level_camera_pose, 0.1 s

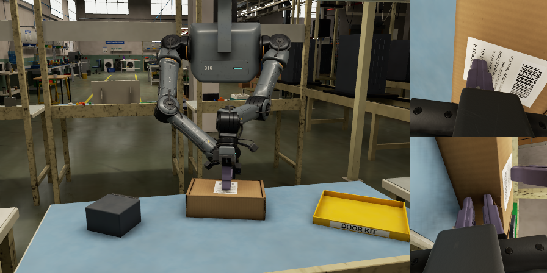R 81 467 1217, -11 34 -93, -4 -94 -34, 16. L 67 423 1092, -5 91 -40, 10 41 91, 0. Base. Camera 513, 0 23 97, 100 0 0
R520617554489534407496406466016 L517606523495591460510541591000 B500500500

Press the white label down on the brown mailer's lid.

L517607529495593464510537592000
